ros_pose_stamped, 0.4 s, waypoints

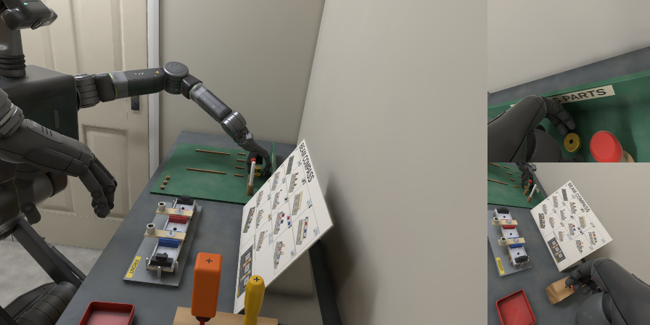R 518 -350 312, 0 0 -100, 64 77 0, 64, tips 14 7 124, 21 86 126, 4 87 126, -13 87 122, -27 89 109. L 611 442 25, 8 -9 -99, -74 -67 0, 36, tips 15 -21 124, 23 -73 125, 6 -72 125, -10 -40 66, -21 -39 60. Base. Camera 846 -651 593, -23 87 -43, 94 31 11
right_pose: {position: {x: 0.5182, y: -0.3503, z: 0.3121}, orientation: {x: 0.338, y: 0.941, z: 0.000, w: 0.001}}
right_gripper: {position: 0.0643}
right_thumb: {thumb_x: 0.0144, thumb_y: 0.0071, thumb_z: 0.1244}
right_index: {index_x: 0.0209, index_y: 0.0861, index_z: 0.1259}
right_middle: {middle_x: 0.0038, middle_y: 0.0866, middle_z: 0.1255}
right_ring: {ring_x: -0.0128, ring_y: 0.0871, ring_z: 0.1215}
right_little: {little_x: -0.0271, little_y: 0.0890, little_z: 0.1089}
left_pose: {position: {x: 0.6110, y: 0.4422, z: 0.0248}, orientation: {x: 0.913, y: -0.404, z: 0.054, w: 0.026}}
left_gripper: {position: 0.0363}
left_thumb: {thumb_x: 0.0149, thumb_y: -0.0213, thumb_z: 0.1243}
left_index: {index_x: 0.0235, index_y: -0.0728, index_z: 0.1254}
left_middle: {middle_x: 0.0062, middle_y: -0.0724, middle_z: 0.1250}
left_ring: {ring_x: -0.0097, ring_y: -0.0402, ring_z: 0.0660}
left_little: {little_x: -0.0215, little_y: -0.0393, little_z: 0.0599}
base: {forward: 0.0000, left: 0.0000, turn_left: 0.000}

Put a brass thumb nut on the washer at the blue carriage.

right_pose: {position: {x: 0.5184, y: -0.3511, z: 0.3119}, orientation: {x: 0.339, y: 0.941, z: 0.002, w: 0.000}}
right_gripper: {position: 0.0649}
right_thumb: {thumb_x: 0.0147, thumb_y: 0.0067, thumb_z: 0.1243}
right_index: {index_x: 0.0210, index_y: 0.0869, index_z: 0.1259}
right_middle: {middle_x: 0.0038, middle_y: 0.0867, middle_z: 0.1255}
right_ring: {ring_x: -0.0128, ring_y: 0.0882, ring_z: 0.1214}
right_little: {little_x: -0.0275, little_y: 0.0890, little_z: 0.1090}
left_pose: {position: {x: 0.6110, y: 0.4422, z: 0.0228}, orientation: {x: 0.914, y: -0.400, z: 0.054, w: 0.026}}
left_gripper: {position: 0.0266}
left_thumb: {thumb_x: 0.0149, thumb_y: -0.0263, thumb_z: 0.1243}
left_index: {index_x: 0.0235, index_y: -0.0678, index_z: 0.1254}
left_middle: {middle_x: 0.0063, middle_y: -0.0683, middle_z: 0.1249}
left_ring: {ring_x: -0.0104, ring_y: -0.0402, ring_z: 0.0657}
left_little: {little_x: -0.0210, little_y: -0.0393, little_z: 0.0603}
base: {forward: 0.0000, left: -0.0001, turn_left: 0.000}
